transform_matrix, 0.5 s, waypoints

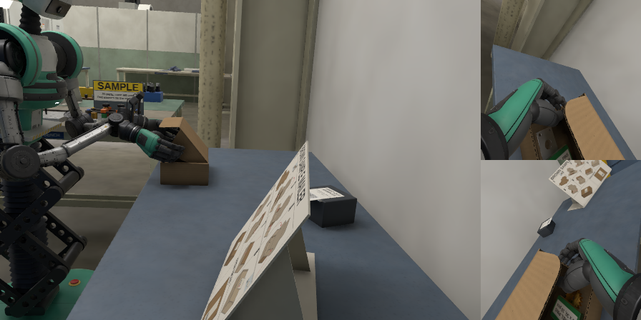R 525 -99 929, 90 32 -29, 29 -94 -14, 31, tips 15 26 124, 21 73 124, 4 71 125, -12 65 121, -27 68 110. L 520 107 932, 91 -31 -28, -28 -95 15, 1, tips 14 -39 124, 22 -55 126, 3 -55 127, -13 -53 122, -28 -49 109. Base. Camera 607 -1385 1232, 10 96 -26, 99 -8 6
right matrix: 0.321 0.294 0.900 0.525 -0.045 -0.945 0.325 -0.099 0.946 -0.145 -0.290 0.929; gripper: 0.031; thumb: 0.015 0.026 0.124; index: 0.021 0.073 0.124; middle: 0.004 0.071 0.125; ring: -0.012 0.065 0.121; little: -0.027 0.068 0.110
left matrix: 0.314 -0.281 0.907 0.520 0.054 -0.948 -0.312 0.107 0.948 0.147 -0.283 0.932; gripper: 0.001; thumb: 0.014 -0.039 0.124; index: 0.022 -0.055 0.126; middle: 0.003 -0.055 0.127; ring: -0.013 -0.053 0.122; little: -0.028 -0.049 0.109
base: 0.000 0.000 0.000

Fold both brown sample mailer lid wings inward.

right matrix: 0.321 0.294 0.900 0.526 -0.046 -0.944 0.325 -0.099 0.946 -0.146 -0.290 0.929; gripper: 0.026; index: 0.021 0.067 0.125; middle: 0.004 0.067 0.125; ring: -0.012 0.068 0.122; little: -0.027 0.069 0.109
left matrix: 0.323 -0.287 0.902 0.521 0.051 -0.946 -0.320 0.105 0.945 0.149 -0.291 0.930; gripper: 0.000; thumb: 0.016 -0.051 0.120; index: 0.020 -0.043 0.122; middle: 0.004 -0.047 0.123; ring: -0.012 -0.052 0.122; little: -0.028 -0.048 0.109
